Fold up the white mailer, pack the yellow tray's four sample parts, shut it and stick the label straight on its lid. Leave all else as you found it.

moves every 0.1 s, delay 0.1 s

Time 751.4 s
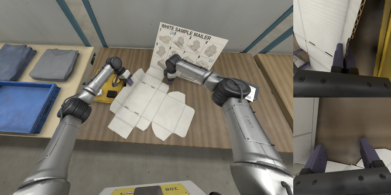C566 R541663361505600501508500400069e584594297 L471654345546585473427553542003e416611282 E496566

hold
hold
hold
hold
hold
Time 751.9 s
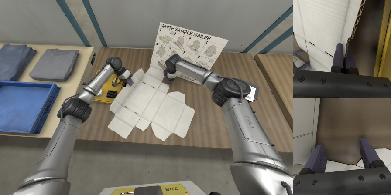C566 R541663361505600501508500400069e584595297 L471654344546585473427553542003e416612282 E496566

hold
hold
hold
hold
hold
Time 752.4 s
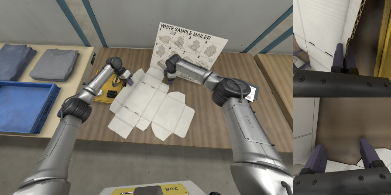C566 R541663361505600501508500400069e584595297 L471654344546585473427553543003e416611282 E496566

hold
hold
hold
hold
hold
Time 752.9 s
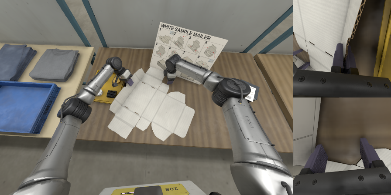C566 R541663361505600501508500400069e584595297 L471654345546585473427553543003e416611282 E496566

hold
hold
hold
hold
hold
